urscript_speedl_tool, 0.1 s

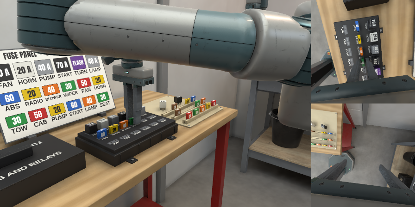R 451 57 1204, 0 100 0, 65 0 76, 128. L -69 289 740, 0 100 0, -77 0 63, 22. Base. Camera 1212, 0 31 95, 100 -1 0

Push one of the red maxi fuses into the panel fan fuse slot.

speedl(in_tool([0.000, 0.000, 0.000, 0.00, 0.00, 0.00]), a=5) # right
rq_move(0) # right
speedl(in_tool([-0.075, -0.028, -0.132, 0.00, 0.00, 0.00]), a=5) # left
rq_move(211) # left
set_base([0.000, 0.000, 0.00])
